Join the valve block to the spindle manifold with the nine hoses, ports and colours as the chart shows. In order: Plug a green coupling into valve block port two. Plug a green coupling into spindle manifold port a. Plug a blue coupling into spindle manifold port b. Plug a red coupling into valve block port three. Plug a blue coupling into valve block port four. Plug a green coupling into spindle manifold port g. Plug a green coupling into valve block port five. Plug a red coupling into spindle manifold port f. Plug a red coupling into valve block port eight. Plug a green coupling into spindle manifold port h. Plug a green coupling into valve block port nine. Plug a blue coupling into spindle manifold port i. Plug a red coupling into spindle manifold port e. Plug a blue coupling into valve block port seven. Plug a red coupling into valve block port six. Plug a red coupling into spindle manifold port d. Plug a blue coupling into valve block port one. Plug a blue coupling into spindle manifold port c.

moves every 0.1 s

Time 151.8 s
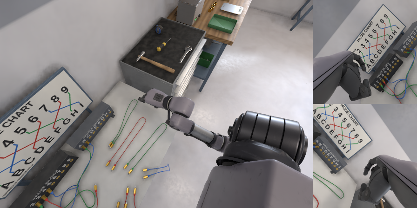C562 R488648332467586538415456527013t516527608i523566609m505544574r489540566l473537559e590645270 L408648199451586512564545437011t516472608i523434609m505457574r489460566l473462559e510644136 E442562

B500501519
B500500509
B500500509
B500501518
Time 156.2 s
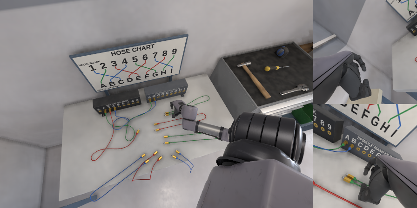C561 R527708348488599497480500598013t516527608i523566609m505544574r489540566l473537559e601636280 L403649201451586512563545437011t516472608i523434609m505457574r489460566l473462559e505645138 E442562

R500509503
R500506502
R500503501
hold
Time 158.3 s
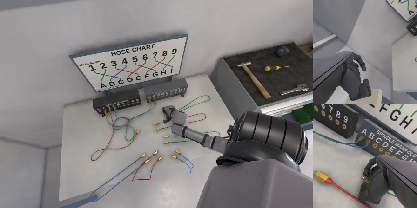C561 R514723345488599497473500596013t516527608i523566609m505544574r489540566l473537559e584646273 L403649201451586512563545437011t516472608i523434609m505457574r489460566l473462559e505645138 E442562

R514500504
R514500504
R511500504
R505500503
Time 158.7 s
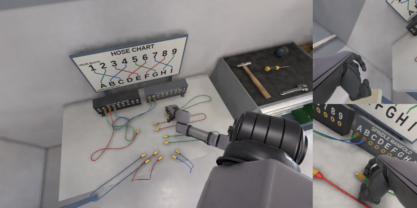C561 R520723347488599497473500596013t516527608i523566609m505544574r489540566l473537559e588644275 L403649201451586512563545437011t516472608i523434609m505457574r489460566l473462559e505645138 E442562

R500501502
R498502501
R498502501
hold
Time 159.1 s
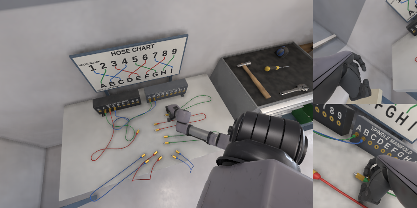C561 R520723348488599497473500596013t515527608i523566609m505544574r489540566l473537559e588644275 L403649201451586512563545437011t516472608i523434609m505457574r489460566l473462559e505645138 E442562

R499501500
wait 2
R501500499
R504499499
R507499500
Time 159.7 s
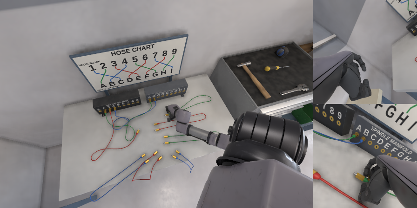C561 R520723348488599497473500596013t515527608i523566609m505544574r489540566l473537559e589644275 L403649201451586512563545437011t516472608i523434609m505457574r489460566l473462559e505645138 E442562

R509499501
R509499502
R508499502
R503500502
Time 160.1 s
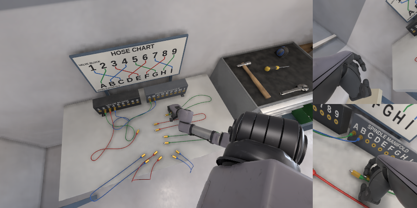C561 R524723348488599497473500596013t515527608i523566609m505544574r489540566l473537559e592642276 L403649201451586512563545437011t516472608i523434609m505457574r489460566l473462559e505645138 E442562

R497500500
R491501499
R488501498
R490501499
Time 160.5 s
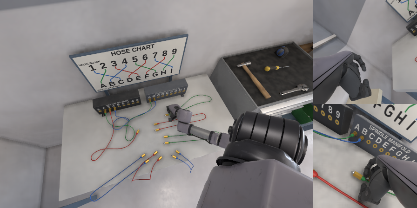C561 R521723348488599497473500596013t515527608i523566609m505544574r489540566l473537559e589644276 L403649201451586512563545437011t516472608i523434609m505457574r489460566l473462559e505645138 E442562

R495502500
R499502500
hold
hold
Rt500503500i500497500
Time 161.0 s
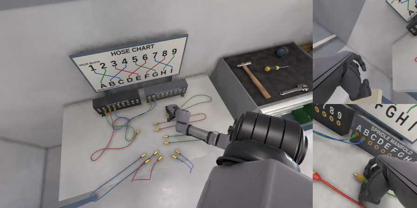C561 R519723348488599497473500596013t515527608i523566609m505544574r489540566l473537559e588644275 L403649201451586512563545437011t516472608i523434609m505457574r489460566l473462559e505645138 E442562

Rt500505500i500495500
hold
Ri500495500
Ri500495500
